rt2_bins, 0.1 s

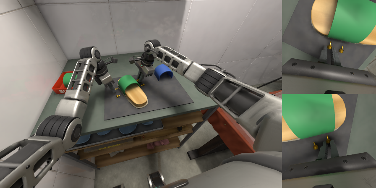R 596 -148 29, 14 27 -95, 93 28 22, 11. L 548 17 29, -1 -23 -97, -95 -30 9, 13. Camera 116 -22 428, 65 -18 -73, -27 -96 0

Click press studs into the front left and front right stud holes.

0 128 128 128 128 126 128 254 128 127 128 128 130 128 254
